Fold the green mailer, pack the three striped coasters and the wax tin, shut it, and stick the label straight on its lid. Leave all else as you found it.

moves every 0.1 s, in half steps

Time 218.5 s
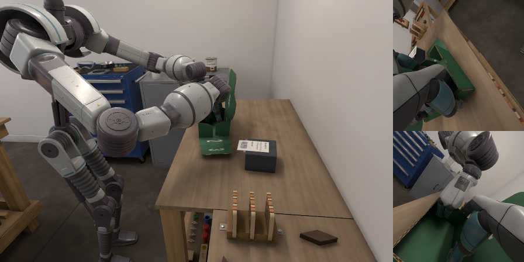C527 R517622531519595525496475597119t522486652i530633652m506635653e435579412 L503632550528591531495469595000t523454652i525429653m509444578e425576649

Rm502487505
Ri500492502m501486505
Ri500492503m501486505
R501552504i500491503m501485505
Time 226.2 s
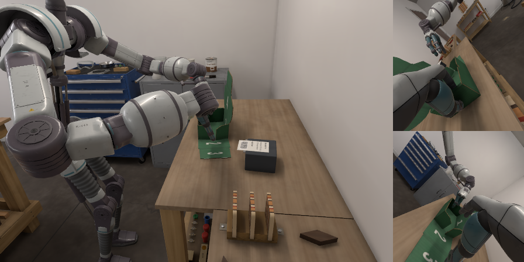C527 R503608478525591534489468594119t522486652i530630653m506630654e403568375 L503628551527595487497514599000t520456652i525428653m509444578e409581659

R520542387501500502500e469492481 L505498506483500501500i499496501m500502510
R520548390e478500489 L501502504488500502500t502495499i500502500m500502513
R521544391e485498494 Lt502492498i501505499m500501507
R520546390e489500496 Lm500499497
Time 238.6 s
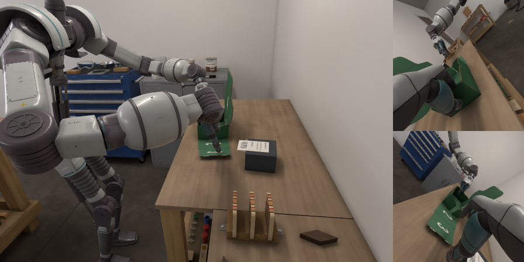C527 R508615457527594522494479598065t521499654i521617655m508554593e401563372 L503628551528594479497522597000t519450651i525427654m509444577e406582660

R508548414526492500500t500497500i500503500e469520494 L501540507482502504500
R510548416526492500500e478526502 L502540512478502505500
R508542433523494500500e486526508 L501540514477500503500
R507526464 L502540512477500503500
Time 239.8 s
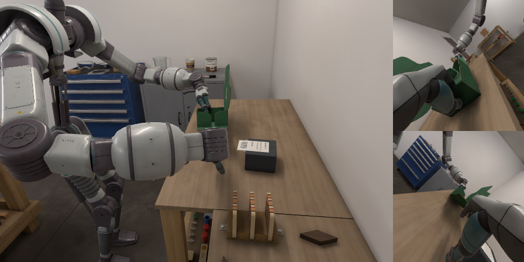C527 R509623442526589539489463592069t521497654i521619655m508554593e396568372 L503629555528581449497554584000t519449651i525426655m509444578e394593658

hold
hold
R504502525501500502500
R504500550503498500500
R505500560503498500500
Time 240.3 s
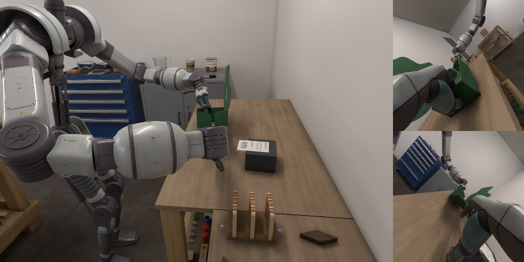C527 R509623447525588540489462592069t521497654i521619655m508554593e397570374 L503629554528581449497553584000t519449651i525426655m509444578e394593658

R507496551
R506486539
R504476527498502501500
R503466520496502501500e506476488
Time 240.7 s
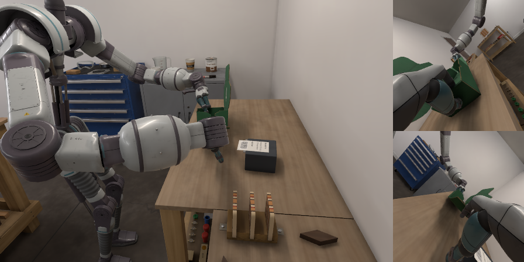C527 R509619456525588540489462592069t521497654i521619655m508554593e399570375 L503629555528581449498554584000t519449651i525426655m509444578e394594658

R502462519493502501500e507470487
R502460522490502500500e507474489
R503460520490502500500e508478494 L501534492
R503478513
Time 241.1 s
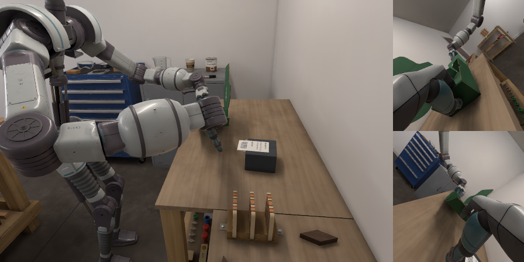C527 R509611460526591533491468594069t521497654i521619655m508554593e401565373 L503629555528581449497554584000t519449651i525426655m509444577e394594658

R504496505498502501500 L501534492
R504504499
hold
hold
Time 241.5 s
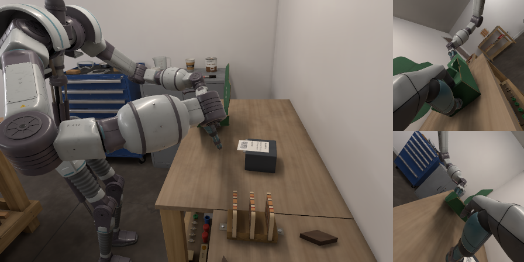C527 R509609460526591532492469595069t521497654i521619655m508554593e401564372 L503629555528581449497554584000t519449651i525426655m509444577e394594658

hold
R505502503496500501500 L502532486512500503500
R503502508490502500500 L501532482522500503500e526474507
R503502510486504501500 L501532479528502503500
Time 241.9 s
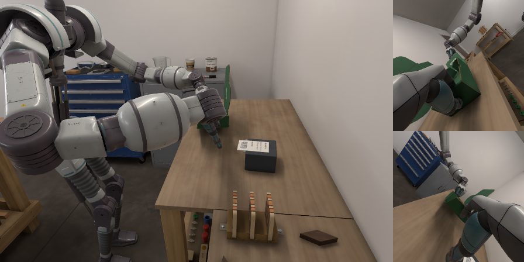C527 R509609461526592529492472596069t521497654i521619655m508554593e401563372 L503629554528584454497548588000t519449651i525426655m509444577e396591660

R502508512486504501500 L501532482530502502500
R501510514486504501500i500501499 L499534480531502504500
R502508516486504501500i500502499 L499536480529502505500
R502506522484504500500 L499536480528500503500
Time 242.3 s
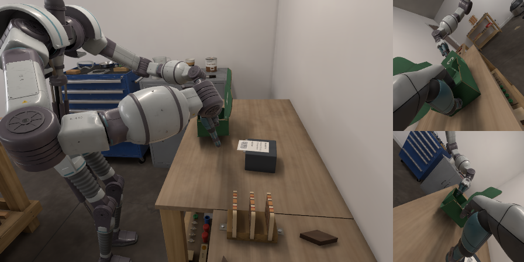C527 R508610463527595518495483598068t521497654i521617655m508554593e403561372 L503628552528592471497531595000t519449651i525426654m509444577e403583661

R503506523484506500500 L500538484527500502500
R504504518490504500500i500504500 L501540489520500502500
Ri500501500
hold
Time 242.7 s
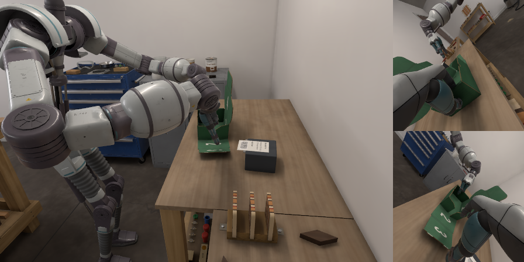C527 R508610466527596510497490599070t521497654i521621654m508554593e405560373 L503628550529594482497520598000t519449651i525426654m509444576e407581660

Ri500498500
R507504502i500497500
R516512510497500500500t500503499i500496500
R528522519496502501500t500503500i500495501m500500499
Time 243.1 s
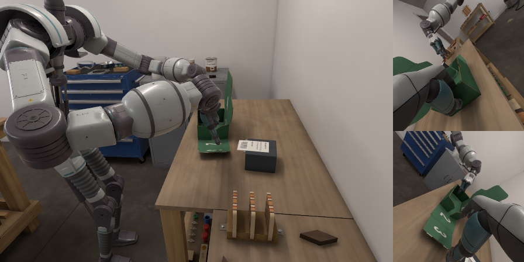C527 R509612467528596509497491600066t521499653i522616654m508554593e406561374 L503628550529594482497520598000t519450651i525426654m509444576e407581660

R534526524494502502500t500499500i500498500m500501500
R534526524494502499500t500501500i500496500
R533526522494502499500t500504500i500496500
R531528524494502499500t500506500i500495500
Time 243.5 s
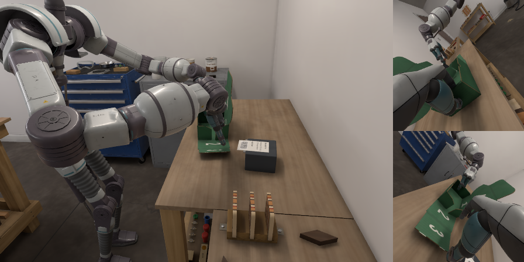C527 R515617472527596505499495600061t522501653i522612655m508555593e413564379 L503628550529594482497520598000t519450651i525426654m509444576e407581660

R531538526496502501500i500495500e528512526
R526546533t500504500
R509540537499500498500t500504500
R490526542t500504500
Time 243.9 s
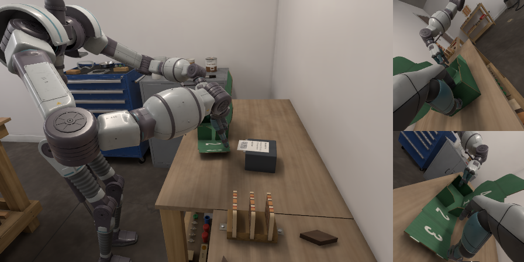C527 R518624479528596504499497600055t521506653i522608655m508555593e418568385 L503628550529594482497520598000t519450651i525426654m509444576e407581660

R479512545499500496500t500501500i500498500
R480506552499502496500t500505500i500492500m500499498
R488504556499506493500t501511500i501488500m500499496
R496506559500510490500t500501500i500502500m500500501
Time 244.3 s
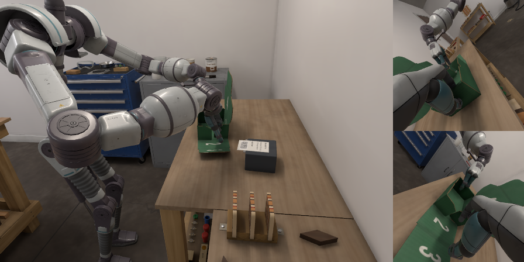C527 R514624490532595502502497600042t522513653i522598655m508554590e418570386 L503628550529594482497520598000t519450651i525426654m509444576e407581660

R505508557499518486500t500498500i500508500m500500502
R514508553498522481500i499511500
R529508546499518483500i499507500
R537508537500512490500e520516528
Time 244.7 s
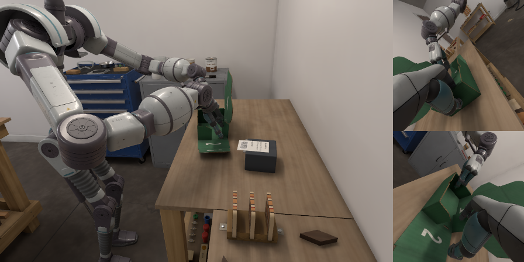C527 R517625500542591496515497599052t522509653i521609655m508554593e419574391 L503628550529594482497520598000t519450651i525426654m509444576e407581660

R532508521
R516506508500502497500i500502499
hold
Ri499504499
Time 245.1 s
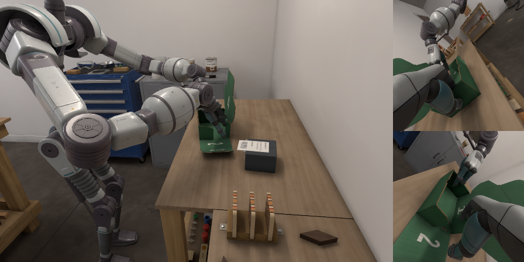C527 R519625502544590495516497599051t522509653i522608654m508554593e421575393 L503628550529594482497520598000t519450651i525426654m509444576e407581660

R505504496501500502500
R492500483501496504500 L500540500
R477498467501492507500i499502500
R478496453501484514500i499500500
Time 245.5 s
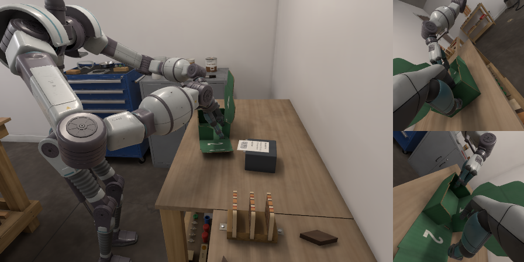C527 R517625499542591497513497599053t522509653i521611654m508554593e419573390 L503628550529594482497520598000t519449651i525426654m509444576e407581660

R488494446502478522500t500501500i500497500
R504486428501480520500
R508482414502486516500t500507500i501492501m500500498
R498478414507490512500t500514499i501486500m500499496
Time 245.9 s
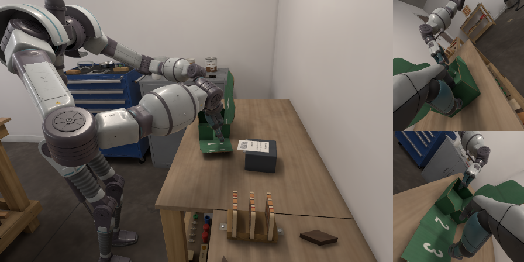C527 R514621483530595504500496600047t522512653i521605655m508554592e417567384 L503628550529594482497520598000t519449651i525426654m509444577e407581660

R481478425513494510500t500499500i500498500m500500501
R471478438517494509500t500498500i500499500m500500502
R467480449517494509500t500499500i500499500e455482462
R479488471512496508500t500505500i500494500m500501500
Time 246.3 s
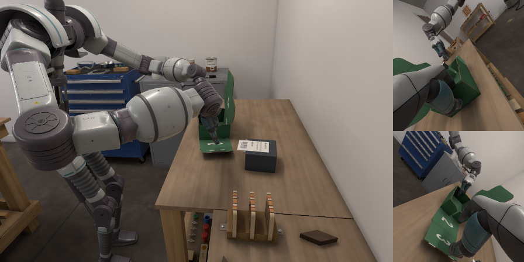C527 R508616472525596515497486599043t522514653i521601655m508554593e408563376 L503628550529594482497520598000t519449651i525426654m509444576e407581660

Rt500512499i501488499m500500497
R504506502501500502500t500501500i500499500m500501500
Rt500499500m500500501
hold
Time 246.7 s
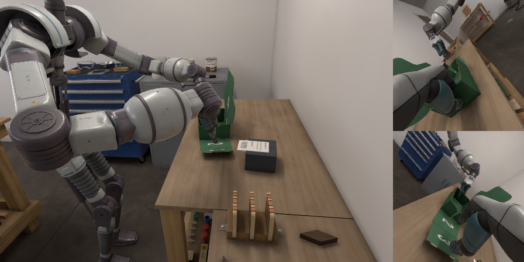C527 R507615471524596517496483599036t522519653i522597655m508555593e406563375 L503628550529594482497520598000t519449651i525426654m509444577e407581660

R506504498t500501500i500499500
R507510489506498501500t500503500i500497500
R509516480511496501500t500508499i500492499m500500497
R510520471514494502500t500502500i500498500m501500500
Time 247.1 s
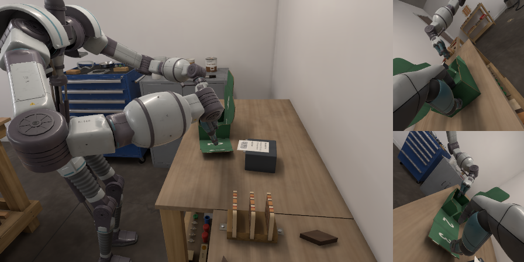C527 R507617468523595522495478597030t522523653i522592654m508554592e405564375 L503628550529594482497520598000t519449651i525426654m509444576e407581660

R512516470514494499500t500504500i500497500m500500501
R513518472514496499500t500503501i500497501m500500502
R512518473514496499500
R512518473516494500500t500504500i501495500
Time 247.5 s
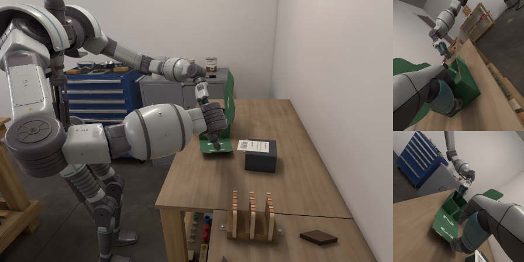C527 R509619463524591533491468594025t521526654i522589655m509554593e403568375 L503628550529594482497520598000t519449651i525426654m509444576e407581660

R512518473514494499500t500505500i501494500 L500540500502502503500
R513518472514496499500t500505500i501494500e498512504 L501540504492502503500
R513518472513496500500t500506500i500495500 L499542508484502502500
R512518473513494500500t500505500i501494500 L500542513478502502500
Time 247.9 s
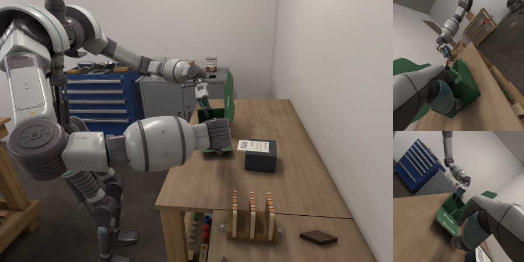C527 R510622457523587544487458590016t522532654i523583655m509554593e402571376 L503628551529592473497529596000t519449651i525426654m509443578e405582661

R510518474514494499500t500506500i501494500 L500542513477502503500
R510518474516496500500i501495500 L500542513477500503500
R511516476513496500500t500505500i500495500 L500542513477500503500
R508514484507496499500t500505500i500496500 L500542510477502503500
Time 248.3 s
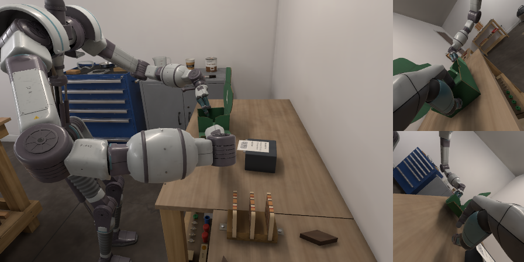C527 R512624452522582553483450585007t522538654i524576655m509554593e402575379 L503628553529585457498546589000t519449651i525426655m509443578e398588661

R506510495503498500500t500502499i500498499 L499542508478502502500
Rt500507498i501493498m500500498 L500540503
Rt499501500i500499500m500500499 L500536497497500502500
Rt500502500i500498500 Le503504495
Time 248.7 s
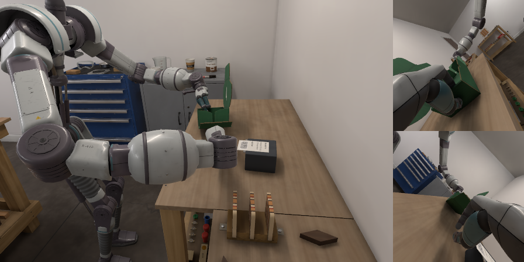C527 R512624452522582554483449584001t522542653i524572654m509554592e403576380 L503629555529581449498554584000t519449651i525425655m509444577e394593659

Rt501508498i501494498m500500497
Rt500500501i500502500m500500501
R504504502
R502504519503500500500t499495501i499506502
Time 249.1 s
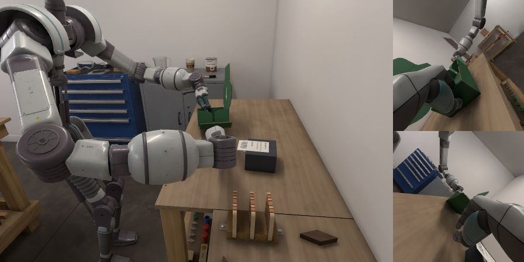C527 R512624453522582554483449584001t522543654i524573654m509554593e403576380 L503629554529581449498554584000t519449651i525425655m509444577e394592659

R503504539506498501500
R501506550507498502500
R503506552508498501500e510514515
R501506550508498501500
